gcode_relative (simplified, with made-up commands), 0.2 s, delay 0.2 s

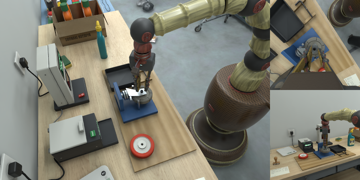R 698 1 133, 1 0 -100, -80 60 0, 23. Camera 890 508 754, -19 -61 -77, -94 33 -3

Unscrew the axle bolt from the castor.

G91 G1 X0.2 Y-1.3 Z-5.7 A-0.1 B0.1 C-11.5 S19.0
